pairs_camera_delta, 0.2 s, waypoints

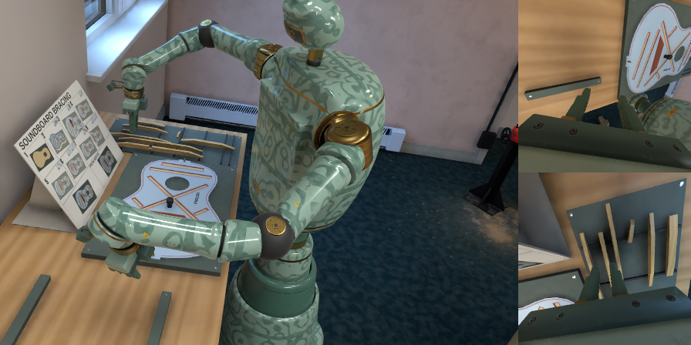R -448 -165 1704, -15 82 55, 4 -55 83, 19. L -258 195 1043, 2 50 86, 33 -82 47, 50. Base. Camera 940, 15 -82 -55

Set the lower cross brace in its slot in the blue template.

R: position x=+28 y=+22 z=-5 | L: position x=+0 y=+0 z=+0 | base forward=+0 left=+0 turn_left=+0.0
